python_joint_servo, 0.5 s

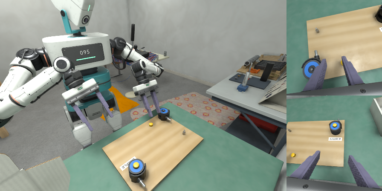R joints 62 32 -57 127 -132 99 77, 473 -69 966, 54 21 -82, 5 -97 -22, 82. L joints 38 44 -43 129 -144 99 57, 477 211 883, 52 2 -85, 3 -100 0, 45. Torso joints 336. Camera 937 -164 1340, -72 48 -51, 57 82 -3
right.servo_j([1.082, 0.553, -0.996, 2.220, -2.304, 1.726, 1.336])
right.gripper.move(0.082)
left.servo_j([0.664, 0.768, -0.746, 2.247, -2.516, 1.734, 0.991])
left.gripper.move(0.045)
torso.move(0.336)

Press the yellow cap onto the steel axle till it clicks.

right.servo_j([1.083, 0.553, -0.994, 2.220, -2.301, 1.726, 1.336])
left.servo_j([0.670, 0.699, -0.844, 2.192, -2.585, 1.687, 0.994])
left.gripper.move(0.044)
torso.move(0.335)
